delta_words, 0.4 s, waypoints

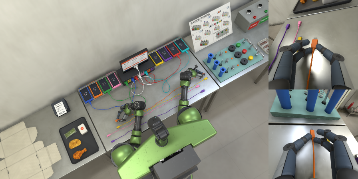R 415 1830 1001, 84 52 14, 34 -31 -89, 8, tips 0 -13 146, 12 18 146, -12 7 142. L -306 1830 613, -67 52 -54, -46 27 84, 12, tips 0 16 146, 12 -18 146, -12 -9 144. Base. Camera 2608, -9 90 43, 100 10 0

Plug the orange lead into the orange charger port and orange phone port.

R left 56 up 78 away 42 ccw 10 tipright 1 close 8t500513495i500500500m500474483 L left 5 up 80 away 70 tipnear 1 cw 13 close 12t500485495i500500500m500527482
